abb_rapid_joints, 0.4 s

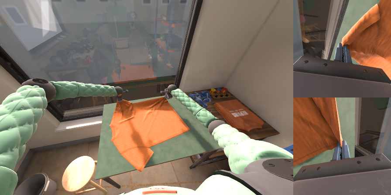R joints 35 33 -34 70 -140 63 -82, 949 -407 63, 42 6 -91, 90 12 42, 3. L joints 83 19 -122 71 -116 46 -11, 968 100 101, 42 6 -91, -90 -12 -42, 3. Torso joints 916. Base. Head -12 43. Camera 150 -20 879, 71 -15 -69, -20 -98 0
T_ROB_R: MoveAbsJ [35.0,33.2,-34.5,70.0,-139.6,62.9,-82.0], vmax, fine, tool0;
T_ROB_R: g_MoveTo 2.6;
T_ROB_L: MoveAbsJ [82.7,19.3,-121.8,70.6,-115.8,46.1,-10.6], vmax, fine, tool0;
T_ROB_L: g_MoveTo 2.7;
Set_torso [915.5];
Set_base [0.0,0.0,0.0];
Set_head [-11.6,43.0];

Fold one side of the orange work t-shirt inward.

T_ROB_R: MoveAbsJ [35.6,32.8,-34.6,69.0,-139.6,62.5,-82.4], vmax, fine, tool0;
T_ROB_R: g_MoveTo 1.6;
T_ROB_L: MoveAbsJ [81.4,17.7,-120.9,64.8,-113.1,44.8,-15.3], vmax, fine, tool0;
T_ROB_L: g_MoveTo 2.2;
Set_base [0.0,-0.1,0.0];
Set_head [-11.7,43.0];
